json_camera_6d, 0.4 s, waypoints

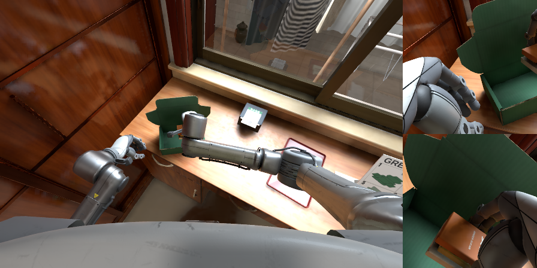R -59 -14 818, -1 51 86, -18 -85 50, 53, tips 13 16 134, 26 85 135, 7 85 136, -11 85 131. L -244 72 734, 33 39 86, 15 88 -45, 16, tips 16 -34 134, 25 -67 135, 7 -67 136, -11 -67 131. Base. Head 2 58. Camera 816, 0 -53 -85
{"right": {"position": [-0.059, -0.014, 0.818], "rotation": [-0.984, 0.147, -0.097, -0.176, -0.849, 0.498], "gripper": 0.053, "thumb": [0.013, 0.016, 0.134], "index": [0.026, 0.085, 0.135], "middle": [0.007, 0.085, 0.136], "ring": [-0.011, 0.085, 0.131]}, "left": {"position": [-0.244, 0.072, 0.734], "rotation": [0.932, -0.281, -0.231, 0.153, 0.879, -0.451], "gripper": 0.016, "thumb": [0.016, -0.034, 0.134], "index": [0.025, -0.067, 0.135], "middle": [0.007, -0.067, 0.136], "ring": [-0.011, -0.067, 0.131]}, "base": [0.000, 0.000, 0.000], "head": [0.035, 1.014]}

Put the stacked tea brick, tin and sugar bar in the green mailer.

{"right": {"position": [-0.099, -0.015, 0.854], "rotation": [-0.986, 0.142, -0.091, -0.169, -0.854, 0.492], "gripper": 0.038, "thumb": [0.013, 0.040, 0.130], "index": [0.024, 0.071, 0.133], "middle": [0.006, 0.078, 0.134], "ring": [-0.011, 0.081, 0.130]}, "left": {"position": [-0.244, 0.072, 0.734], "rotation": [0.934, -0.267, -0.235, 0.140, 0.884, -0.447], "gripper": 0.016, "thumb": [0.016, -0.035, 0.134], "index": [0.025, -0.067, 0.135], "middle": [0.007, -0.067, 0.136], "ring": [-0.011, -0.066, 0.131]}, "base": [0.000, 0.000, 0.000], "head": [0.032, 1.012]}
